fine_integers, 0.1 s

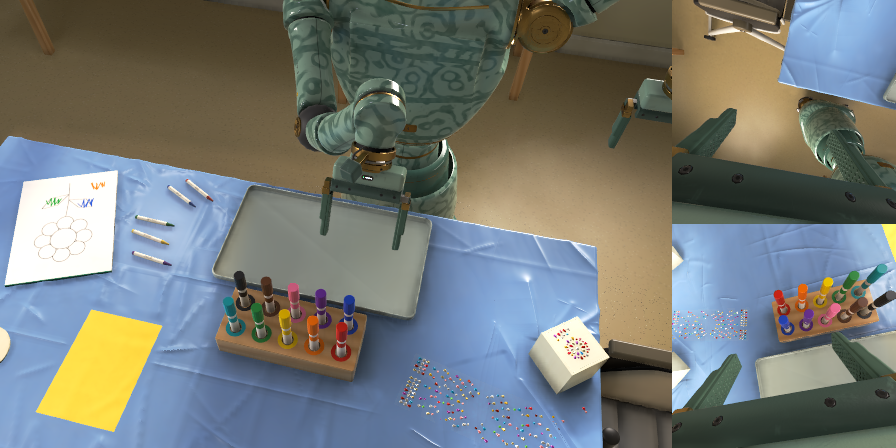R 626 -15 250, 50 0 -86, -1 -100 0, 110. L 363 440 304, 0 0 -100, 0 -100 0, 110. Base. Camera 1195 73 1046, -58 -13 -80, -23 97 1
62608,-1512,24964,30316,-187,8166,11000,36251,43989,30364,31404,-23,-40,11000,0,0,0

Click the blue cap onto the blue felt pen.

done
